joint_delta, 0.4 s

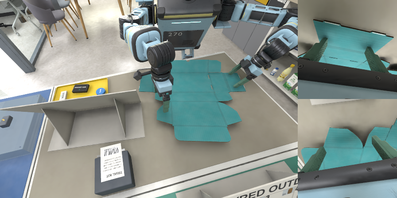R joints 135 12 -97 46 -81 91 -75, 692 -152 109, 10 0 -100, -95 -31 -9, 110. L joints 124 65 -93 109 -66 68 -53, 482 244 18, -2 -51 -86, 100 -3 0, 89. Torso joints 325. Base. Camera 1064 -154 587, -61 -8 -78, -5 100 -7

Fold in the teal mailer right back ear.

R447390496249488478358500 L495497495497495499500501 B500500500
